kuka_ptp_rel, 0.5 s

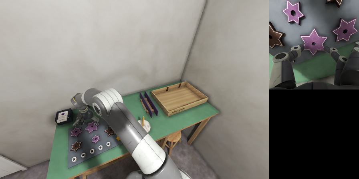R joints -36 56 6 70 -24 64 -51, 584 441 67, 0 0 -100, 22 98 0, 65, tips 0 -46 176, 30 125 157, 0 43 178, -30 125 157. Torso joints 774. Base. Camera 25 145 854, 77 -11 -63, -15 -99 0

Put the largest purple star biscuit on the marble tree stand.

PTP_REL {A1 0.02, A2 2.95, A3 0.02, A4 -0.82, A5 0.36, A6 -2.54, A7 0.97}
GRIP(56.3)
SET_thumb({thumb_x 0.0, thumb_y 5.4, thumb_z 0.0})
SET_middle({middle_x 0.0, middle_y -5.4, middle_z 0.0})
